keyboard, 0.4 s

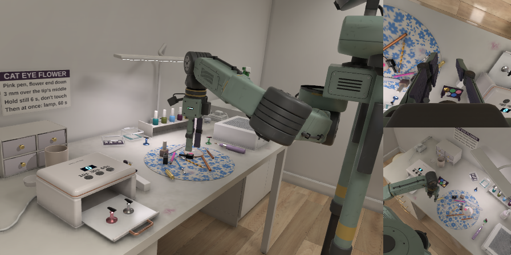R 26 313 898, 0 100 0, -30 0 -95, 36. Base. Camera 458, 2 28 96, 100 -9 0

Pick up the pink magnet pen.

B -14 -62 0.0
